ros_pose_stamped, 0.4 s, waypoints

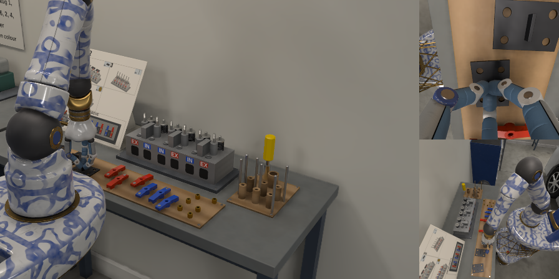R 368 191 23, -1 1 -100, 87 -49 -1, 0, tips 0 -7 146, 6 2 145, -8 6 147. Base. Camera -567 -798 737, 78 46 -43, 52 -85 4
pose: {position: {x: 0.3682, y: 0.1912, z: 0.0234}, orientation: {x: -0.862, y: -0.507, z: 0.001, w: 0.006}}
gripper: {position: 0.0000}
thumb: {thumb_x: 0.0000, thumb_y: -0.0072, thumb_z: 0.1460}
index: {index_x: 0.0060, index_y: 0.0021, index_z: 0.1454}
middle: {middle_x: -0.0082, middle_y: 0.0058, middle_z: 0.1468}
base: {forward: 0.0000, left: 0.0000, turn_left: 0.000}

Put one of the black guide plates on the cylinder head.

pose: {position: {x: 0.3781, y: 0.1865, z: 0.0436}, orientation: {x: -0.862, y: -0.507, z: 0.001, w: 0.006}}
gripper: {position: 0.0062}
thumb: {thumb_x: 0.0000, thumb_y: 0.0064, thumb_z: 0.1383}
index: {index_x: -0.0120, index_y: -0.0069, index_z: 0.1334}
middle: {middle_x: 0.0115, middle_y: -0.0070, middle_z: 0.1329}
base: {forward: 0.0002, left: 0.0000, turn_left: 0.000}
